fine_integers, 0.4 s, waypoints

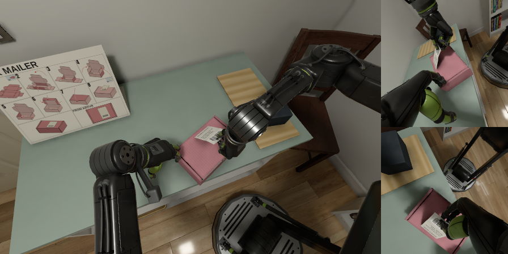R 456 -22 945, 71 -5 -70, -70 -9 -71, 0, tips 15 44 121, 21 54 124, 2 52 123, -11 43 56, -22 42 51. L 512 179 941, 0 11 -99, 2 99 11, 73, tips 15 -3 125, 24 -91 126, 7 -91 125, -10 -40 66, -22 -39 60. Base. Camera 344 233 1471, 35 -35 -87, -71 -71 0
45581,-2157,94456,-18390,17250,-8243,0,1541,4434,12139,2136,5443,12440,239,5219,12273,-1052,4295,5578,-2189,4169,5100,51208,17911,94107,309,31350,1707,7267,1474,-297,12451,2377,-9061,12554,659,-9067,12514,-964,-3999,6644,-2150,-3940,5966,0,0,0

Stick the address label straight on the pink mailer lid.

43955,-2183,91270,-19010,17681,-7618,0,1731,6581,11090,1980,3819,11642,471,4159,11666,-1074,4324,5534,-2145,4165,5106,51364,14467,93735,368,31189,3299,7308,1480,-299,12449,2370,-9011,12551,654,-9028,12516,-965,-4002,6673,-2136,-3940,5976,-1,2,1
